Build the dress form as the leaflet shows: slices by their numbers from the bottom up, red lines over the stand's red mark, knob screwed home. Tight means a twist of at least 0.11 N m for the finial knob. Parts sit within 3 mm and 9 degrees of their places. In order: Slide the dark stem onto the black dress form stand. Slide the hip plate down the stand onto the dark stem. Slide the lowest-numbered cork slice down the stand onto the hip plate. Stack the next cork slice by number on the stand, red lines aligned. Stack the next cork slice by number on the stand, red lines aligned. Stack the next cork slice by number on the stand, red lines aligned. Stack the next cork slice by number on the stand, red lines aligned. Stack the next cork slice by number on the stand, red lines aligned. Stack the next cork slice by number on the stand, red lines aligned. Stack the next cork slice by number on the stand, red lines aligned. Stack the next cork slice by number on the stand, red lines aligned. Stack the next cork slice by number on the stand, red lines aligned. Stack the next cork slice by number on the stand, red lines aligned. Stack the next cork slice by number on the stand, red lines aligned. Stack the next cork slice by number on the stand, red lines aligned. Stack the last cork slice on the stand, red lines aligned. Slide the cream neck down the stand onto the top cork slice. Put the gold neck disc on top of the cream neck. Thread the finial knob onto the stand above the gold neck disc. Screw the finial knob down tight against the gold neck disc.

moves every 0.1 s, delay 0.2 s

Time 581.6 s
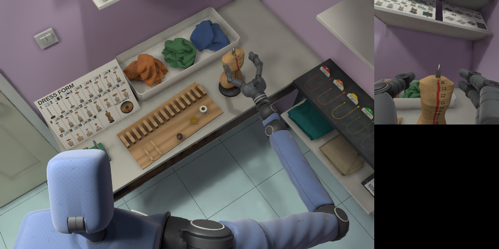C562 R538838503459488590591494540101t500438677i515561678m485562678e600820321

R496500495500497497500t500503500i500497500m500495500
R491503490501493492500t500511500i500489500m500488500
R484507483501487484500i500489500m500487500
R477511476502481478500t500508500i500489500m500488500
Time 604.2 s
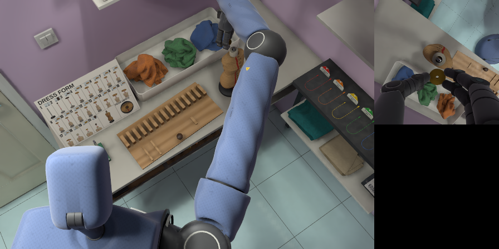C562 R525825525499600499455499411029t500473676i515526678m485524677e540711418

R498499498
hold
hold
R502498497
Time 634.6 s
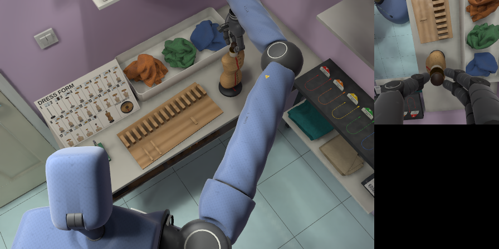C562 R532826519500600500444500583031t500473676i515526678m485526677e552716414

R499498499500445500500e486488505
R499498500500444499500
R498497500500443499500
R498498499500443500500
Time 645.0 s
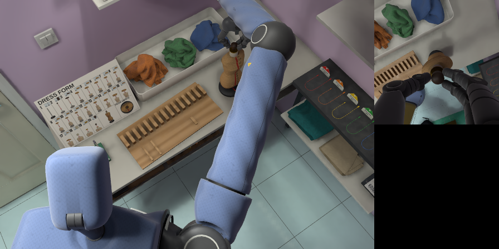C562 R531826520500600500600500494024t500476676i515522678m485523677e544699413

R499499498500557500500i500491498m500495499
R499499498500557500500i500492498
R499499498500557500500
R499499498500556500500
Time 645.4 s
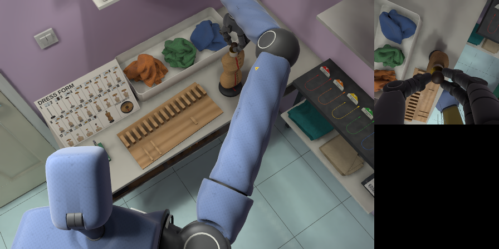C562 R531826520500600500565500424019t500478675i515521677m485519676e549708414

R499500497500555500500
R499500497500555500500
R499500497500555500500
R499500497500554500500
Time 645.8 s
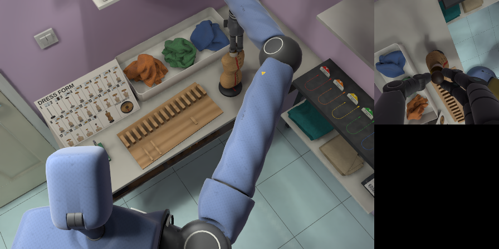C562 R532826520500600500489500401019t500478675i515520677m485519676e552716414

R499500497500554500500e495518505
R498500497500554500500
R498500497500553500500
R498500496500552500500
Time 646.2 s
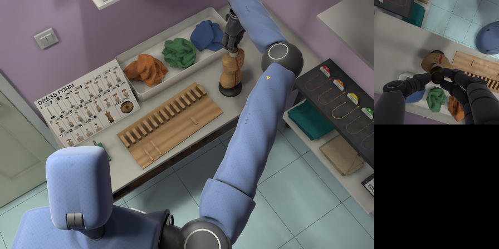C562 R532826520500600500429500430019t500478675i515520677m485519676e553720414

R498500497500552500500
R498500497499552500500e491511505
R498500497500551500500
R497500497500550500500e493506504
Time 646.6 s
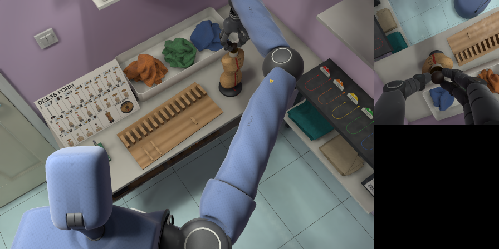C562 R532826520500600500400500498019t500478675i515520677m485519676e554725413

R497500497500549500500e493505504
R497500498500549500500e491504505
R497500497500550500500e493505504
R496500497500550500500e494504503
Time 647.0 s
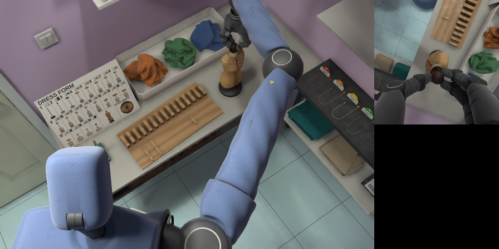C562 R532826519500600500430500572019t500478675i515520677m485519676e554726414

R496500498500549500500e494504503
R497500498500549499500e494504503
R497500498500550499500e493504504
R496500498500550500500e493505504
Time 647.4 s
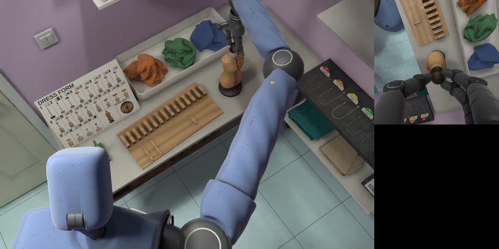C562 R532826519499600500486500599019t500478675i515521677m485520676e555727413

R496500499500548500500e493506504
R497500499500533500500e492503504
R497500499500514500500
R498499498500503500500
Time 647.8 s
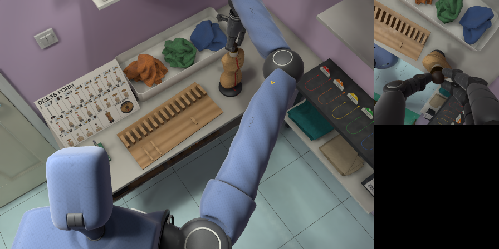C562 R532826519500600500560500580019t500479675i515521677m485520677e555727413

hold
hold
R498499498500493500500t500506498m500496499
R498499498500486500500t500502499i500497499m500498500e492496504
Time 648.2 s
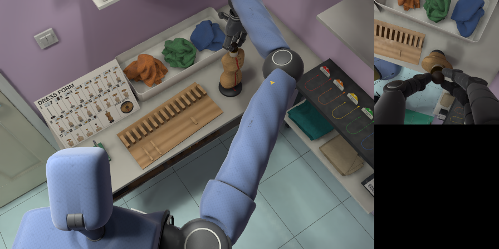C562 R532826519500600500565500576019t500479675i515521678m485520677e555726413

R498499498500477500500t500499500i500501500m500501500
R498499499500469500500t500498500i500502500m500502500
R498500498500459500500t500497500i500503500m500503500
R498499499500452500500m500502500
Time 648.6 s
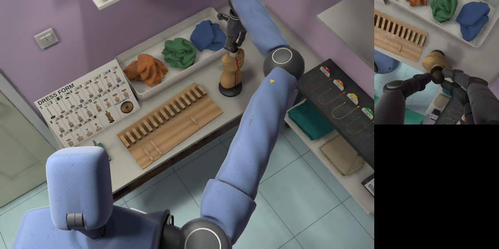C562 R532826519500600500551500586021t500478675i515522678m485521677e555724413

R499498499500448500500e489491505
R499497499500448500500
R499497499500447500500
R499498499500446499500i500501500
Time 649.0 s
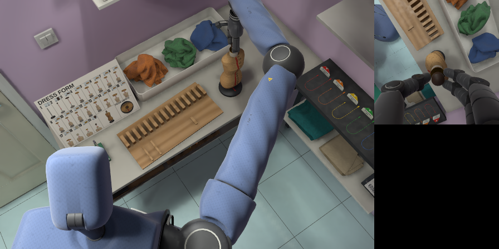C562 R532827519499600500479500598027t500475675i515525678m485524677e553719413

R499498499500445499500e487490505
R499498499500446500500t500499500i500501500m500501500
R499497499500446500500t500498501i500501500e486487505
R499498499500446500500
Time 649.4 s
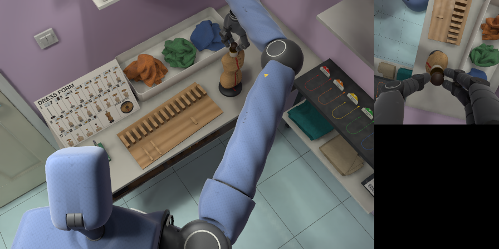C562 R532827519500600500416500554027t500475675i515526678m485524677e551713414

R498498500500445499500i500501500m500502500
R499498499500444499500t500499500
R499497500500443500500t500499500m500502500e483486505
R498498499499443500500m500501500
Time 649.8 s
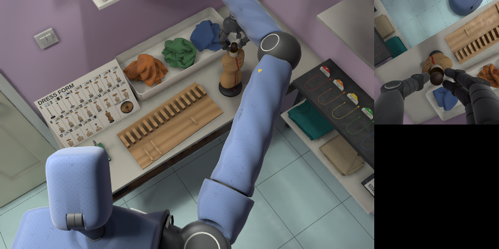C562 R532827519500600500402500479031t500473676i515527678m485526677e547706414

R497498499500443500500t500499501m500501501
R498498499500443500500
R498497499500444500500
R498498498500446500500
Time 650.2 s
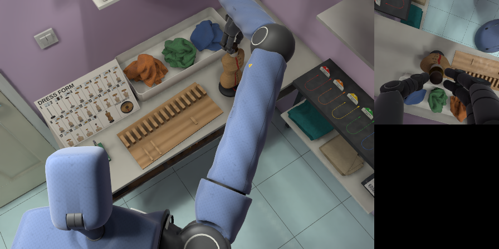C562 R532827520500600499449499414033t500472676i515527678m485527678e542698414

R498498499501449500500
R498499498501450500500
R498499498500451500500
R498498499500451500500
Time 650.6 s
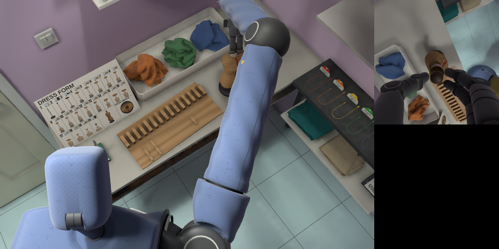C562 R531827520500600500515500401033t500471677i515527678m485528678e539694414

R497498499500450500500
R498498498500450500500
R498498498500450499500
R498498498500451499500
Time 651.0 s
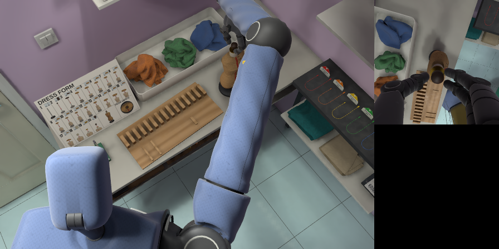C562 R531827520500600500582500442033t500471677i515527678m485528678e540693413

R498498498500451500500
R499498498499451500500
R499499498499466500500
R498499498500485500500
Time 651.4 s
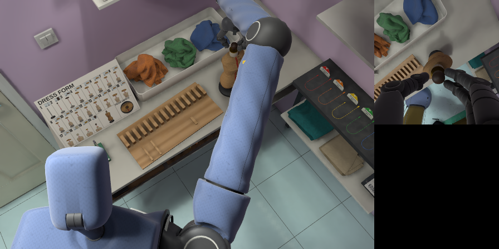C562 R531827519500600501600500501033t500471677i515527678m485528678e540693413

hold
hold
R499498499500507500500t500507500i500494500m500493500e502516504
R499498499500514500500t500502499i500499500m500499500
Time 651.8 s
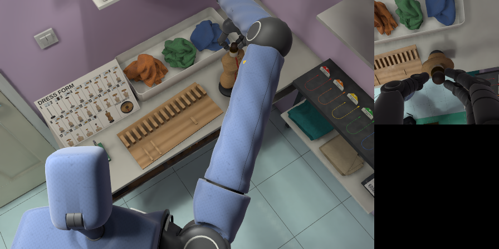C562 R531827519500600500595500532033t500471677i515527678m485528678e540693413

R500500499500522500500t500509497i500494498m500493498
R500499499500531500500t500514494i500489496m500489496
R498499499500543500500t500520493i500484495m500484495
R499498499500551500500m500488496
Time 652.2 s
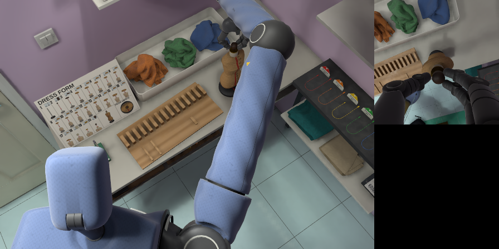C562 R531827519500600500599500514025t500476676i515524678m485524678e543696413

R499500499500556500500t500517493i500485495
R500502499500557500500t500517493m500489496
R499503498500557500500
R500505498500556500500
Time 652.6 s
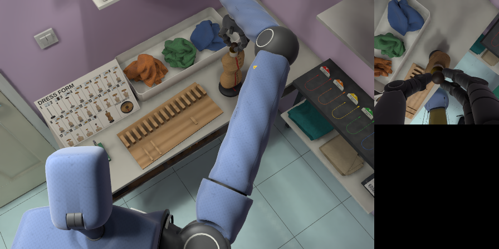C562 R531827520500600500585500448018t500480675i515522677m485519676e547704413

R500505497500556500500
R499505497499555500500
R499505497499554500500
R499505497500554500500
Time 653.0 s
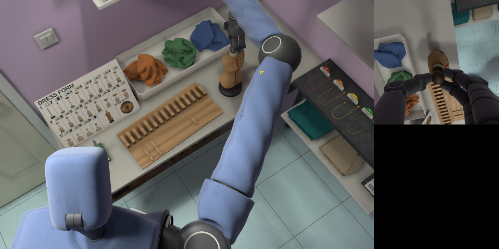C562 R532827520500600501521501402018t500480675i515521677m485519676e550712414

R499505496500554500500
R499505495500554500500
R499505496499553500500e495518504
R498506496499552500500
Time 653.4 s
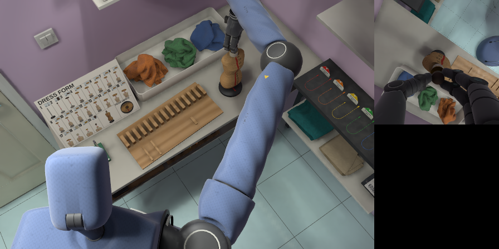C562 R532827520500600501438501422018t500480675i515521676m485519676e553721414

R497505497499544500500
R497505496500531500500e494507504
R497505497500521500500e492498504
R497505496500517500500e492497504
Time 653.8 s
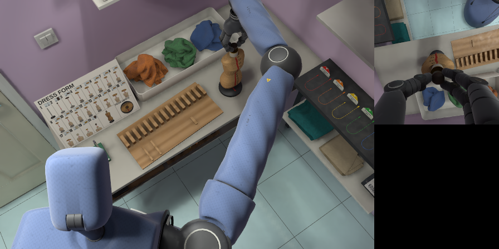C562 R533827520500600500402500479018t500480675i515521676m485519676e553723414

R497505497500516500500e492499504
R497505497500516500500e492498504
R497505497500516500500e492498504
R497505497500516500500e492499504
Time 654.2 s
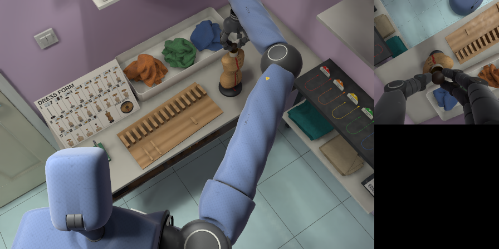C562 R533827520500600500400500502018t500480675i515521676m485519676e553720414

R497505497500516500500e492499504
R497505497500516500500e493502504
R496505497500516500500e495504503
R496505497500516500500e493502504
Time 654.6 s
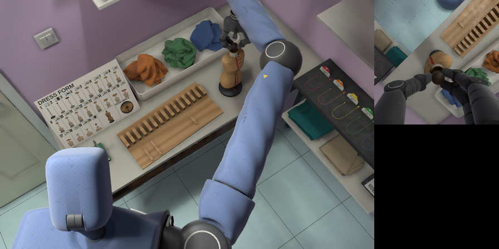C562 R533827520500600500403500526018t500480675i515521676m485519676e551717414

R497505497500517500500e494505504
R497505497500517500500e495508504
R496505497500514500500
R496504497500510500500
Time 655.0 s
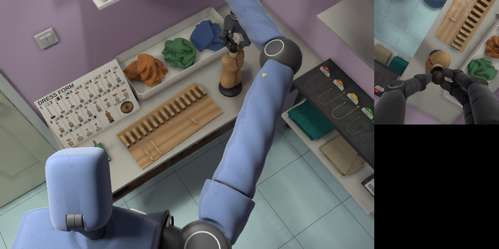C562 R533827520500600500414500551018t500480675i515521676m485519676e551715414

R497504497500507500500
R498498499500497500500
R498498499i500487496m500488496
hold
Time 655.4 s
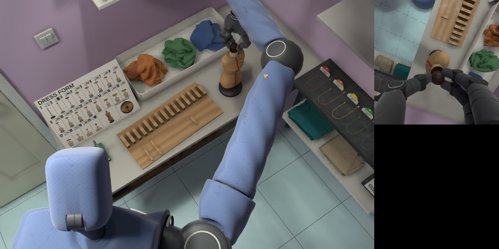C562 R533827519500600500421500562018t500480675i515521676m485519676e552716414

hold
hold
R498501499500504500500
R498503499500508500500
